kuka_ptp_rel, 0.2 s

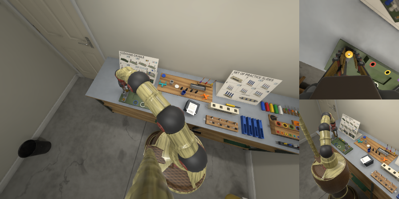R joints -55 56 24 55 0 45 20, 450 609 52, -1 -1 -100, 58 -81 0, 25. Torso joints 409. Base. Camera 33 220 1015, 37 11 -92, 31 -95 1

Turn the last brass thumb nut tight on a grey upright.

PTP_REL {A1 0.03, A2 -0.06, A3 0.04, A4 0.07, A5 0.05, A6 -0.05, A7 0.89}
GRIP(17.1)
